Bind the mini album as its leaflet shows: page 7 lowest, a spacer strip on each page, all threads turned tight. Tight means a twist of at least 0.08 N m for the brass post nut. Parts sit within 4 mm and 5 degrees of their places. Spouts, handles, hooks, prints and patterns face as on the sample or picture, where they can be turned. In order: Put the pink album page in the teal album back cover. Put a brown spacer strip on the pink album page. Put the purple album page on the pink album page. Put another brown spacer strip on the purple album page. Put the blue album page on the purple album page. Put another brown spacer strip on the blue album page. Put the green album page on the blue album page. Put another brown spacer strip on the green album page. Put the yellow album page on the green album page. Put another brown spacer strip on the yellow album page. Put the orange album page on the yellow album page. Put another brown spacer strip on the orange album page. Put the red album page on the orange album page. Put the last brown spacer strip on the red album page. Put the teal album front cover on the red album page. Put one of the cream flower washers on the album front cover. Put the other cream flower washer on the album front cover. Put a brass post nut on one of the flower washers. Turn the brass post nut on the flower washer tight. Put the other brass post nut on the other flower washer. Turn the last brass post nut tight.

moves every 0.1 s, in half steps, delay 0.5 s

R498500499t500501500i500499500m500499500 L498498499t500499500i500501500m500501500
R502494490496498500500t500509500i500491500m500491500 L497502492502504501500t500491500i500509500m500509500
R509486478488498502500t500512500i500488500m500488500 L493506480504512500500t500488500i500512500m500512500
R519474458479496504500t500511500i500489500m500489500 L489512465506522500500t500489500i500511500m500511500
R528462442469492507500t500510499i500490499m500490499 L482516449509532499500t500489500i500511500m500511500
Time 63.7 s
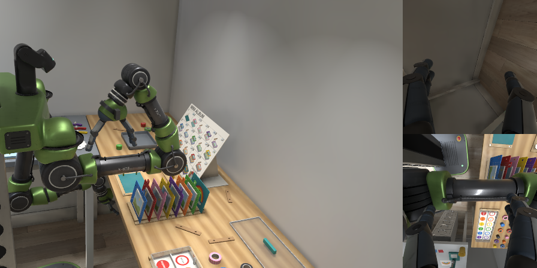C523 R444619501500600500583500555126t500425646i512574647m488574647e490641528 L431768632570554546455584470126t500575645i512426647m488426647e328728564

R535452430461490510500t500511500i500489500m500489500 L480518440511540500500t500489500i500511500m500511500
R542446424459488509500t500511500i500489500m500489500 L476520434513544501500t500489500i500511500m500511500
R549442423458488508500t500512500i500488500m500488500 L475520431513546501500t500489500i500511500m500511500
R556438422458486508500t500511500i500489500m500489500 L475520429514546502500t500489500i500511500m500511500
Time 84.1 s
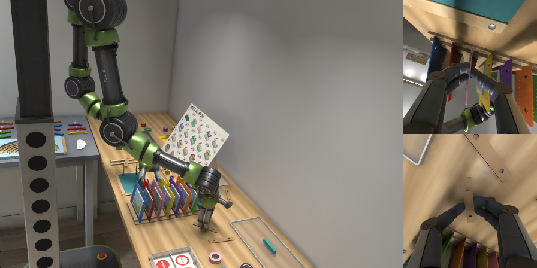C523 R532697513499600499464499407016t500483646i512516647m488516647e447609511 L474689548521553418590523538000t500508646i512493647m488492647e379610618

Rt500505500i500494500m500494500
R497500501t500506500i500499500m500499500
hold
Rt500501499i500498499m500498499
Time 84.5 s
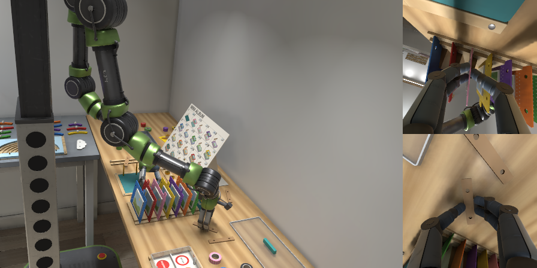C523 R532698512500600500464499407013t500485646i512514647m488514647e447609511 L474689548521553418590523538000t500508645i512493646m488493646e379610618

Rt500503498i500494498m500494498
Rt500507496i500491497m500491497
Rt500510495i500490496m500490496
hold
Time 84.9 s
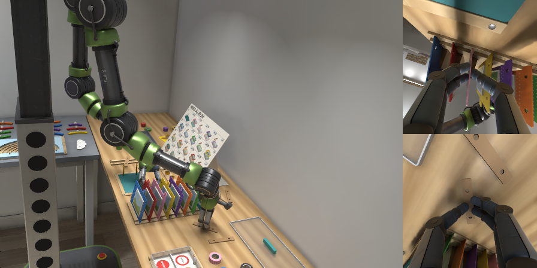C523 R532697513500600500464499407002t500491646i512510647m488510647e447609511 L474689548521553418590523538000t500508645i512493646m488493646e379610618

hold
R497490501 L496484514
R497474501 L492468529
R497450501 L486456548
R496426500 L478452562
R487408501495496502500 L470448583
R475396503489490506500 L462444601
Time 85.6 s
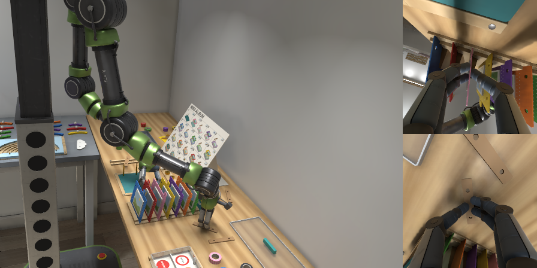C523 R532697512500600499464499407002t500490645i512509647m488509647e447609511 L474689548521553418590523538000t500508645i512493646m488493646e380610618

R458388508485482511500 L457442614
R441386517483476515500 L455442618
R426392532484474513500 L456450605497500507500
R415404547486476514500 L458464586492500518500
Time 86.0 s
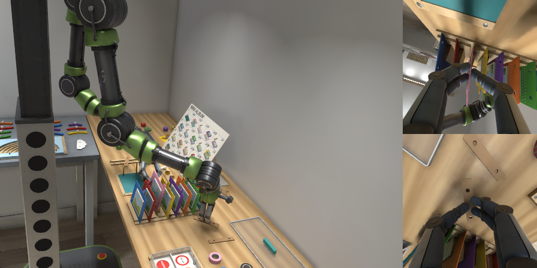C523 R532689513500600500464499407002t500490645i512509647m488509647e445609512 L472682556521553418590523538000t500508645i512494646m488493646e373609620

R404424564487480510500 L464484556487498531500
R398440574490482509500 L469500533484498539500
R391458580491484507500 L476508516482498544500
R387470579490486504500 L478512510481498546500
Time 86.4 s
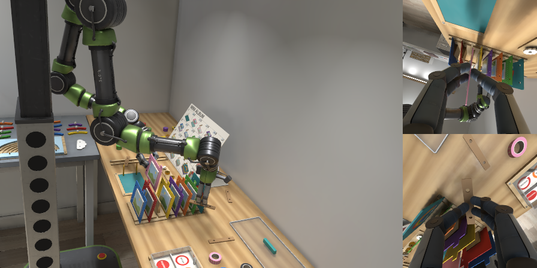C523 R524670514495599491474490404002t500490645i512509647m488509647e438610513 L465672575521553418590523538000t500508645i512494646m488493646e359606617

R382480575492486503500 L479512509481498546500
R377484566496486500500 L479510509481498546500
R371486555504486500500 L478510506481500546500
R366486542512486496500 L480510507481500546500
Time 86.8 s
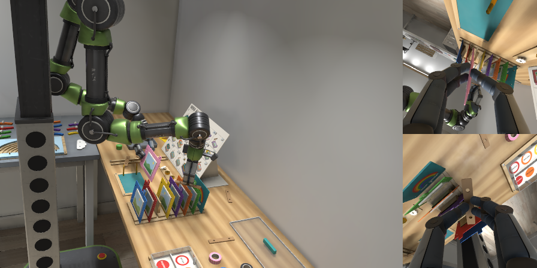C523 R509657525491598482487481403002t500490645i512509647m488509647e427610514 L459669585513549414584541536000t500508645i512494646m488493646e357606610

R367486527522488494500 L481510505481500546500
R374484517527488492500 L480510507483498547500
R397486509527490492500 L478510506483498545500
R422488505522492494500 L478510506483498545500
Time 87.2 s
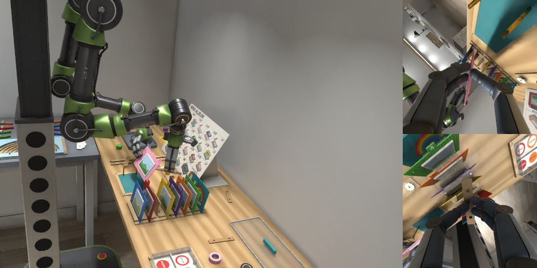C523 R489654537492597477495476403002t500490645i512509647m488509647e413608510 L456671586502541409568566531000t500508645i512494646m488493646e363607609

R456494501 L478512506481500546500
R482498501507498499500 L480514507481500546500
R497500501 L478516506483500547500
L479516504483500545500
